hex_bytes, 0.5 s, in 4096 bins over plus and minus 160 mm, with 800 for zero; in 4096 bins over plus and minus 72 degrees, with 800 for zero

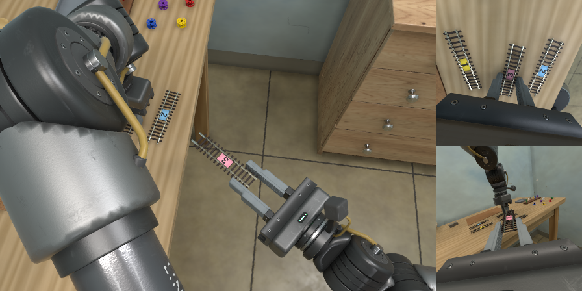R 47 571 218, -74 0 67, 67 0 74, 29. L -165 653 367, 0 100 0, 96 0 -27, 29. Camera 1445, 1 90 43, 100 -1 0

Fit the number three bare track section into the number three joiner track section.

800800800800800800DA07E79175ED7FF801641DB3
